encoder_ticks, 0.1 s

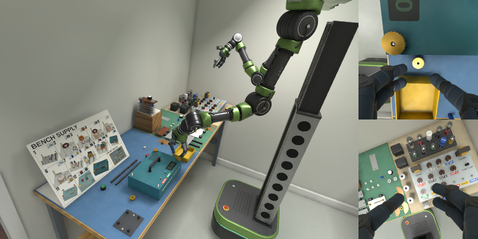R joints 17 12 128 48 -110 110, 534 -266 1243, 37 -4 -93, -26 -96 -6, 42, tips 0 -30 145, 12 29 147, -12 29 146. L joints 39 6 74 32 -53 124, 468 476 883, -1 1 -100, 100 -5 -1, 34, tips 0 26 146, 12 -25 147, -12 -25 147. Torso joints 828. Base. Camera 111 1299 1556, 36 -81 -46, -89 -45 9
2237,2184,3499,2589,798,3299,42,0,-30,145,12,29,147,-12,29,146,2493,2116,2896,2413,1440,3464,34,0,26,146,12,-25,147,-12,-25,147,828,0,0,2048

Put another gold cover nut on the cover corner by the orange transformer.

2238,2184,3500,2590,798,3299,42,0,-30,145,12,29,147,-12,29,146,2493,2119,2872,2421,1460,3451,34,0,26,146,12,-25,147,-12,-25,147,828,0,0,2048
